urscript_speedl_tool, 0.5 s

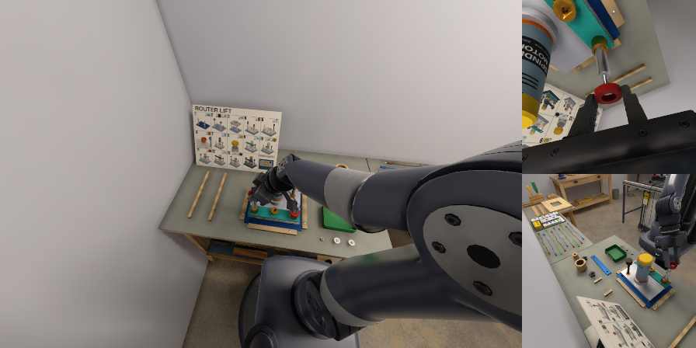R -24 522 321, -47 85 24, -45 0 -89, 37. Base. Head 9 52. Camera 707, 0 79 62, 100 0 0

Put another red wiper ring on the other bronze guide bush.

speedl(in_tool([0.035, -0.003, 0.052, 0.00, 0.00, 0.00]), a=5)
rq_move(255)
set_base([0.000, 0.000, 0.000])
set_head([0.00, 0.00])
